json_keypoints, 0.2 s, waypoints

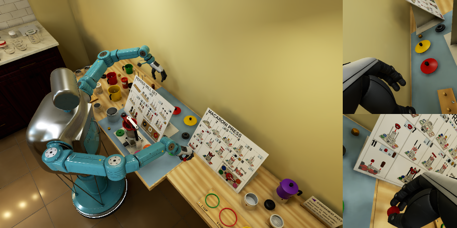R 712 -114 70, 0 -1 -100, 98 18 0, 13, tips 14 32 124, 25 59 126, 6 61 125. L 541 469 200, -1 0 -100, -94 34 1, 43, tips 15 -18 124, 24 -76 126, 6 -76 125. Base. Camera 634 -768 1199, 0 67 -75, 100 0 0
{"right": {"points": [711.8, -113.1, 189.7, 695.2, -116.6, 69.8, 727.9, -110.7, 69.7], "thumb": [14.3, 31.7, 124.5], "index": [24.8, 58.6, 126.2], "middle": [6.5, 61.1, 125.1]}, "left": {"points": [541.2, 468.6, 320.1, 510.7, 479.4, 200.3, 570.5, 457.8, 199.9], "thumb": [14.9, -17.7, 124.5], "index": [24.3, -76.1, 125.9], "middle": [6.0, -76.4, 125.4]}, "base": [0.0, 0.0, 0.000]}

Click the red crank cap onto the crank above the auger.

{"right": {"points": [700.2, -107.4, 242.0, 690.1, -110.0, 122.0, 709.8, -106.1, 122.0], "thumb": [16.4, 40.7, 122.5], "index": [23.4, 52.4, 124.4], "middle": [6.1, 58.2, 123.8]}, "left": {"points": [541.3, 468.6, 320.1, 510.7, 479.4, 200.3, 570.7, 457.8, 200.0], "thumb": [15.1, -17.2, 124.5], "middle": [6.0, -76.8, 125.6]}}
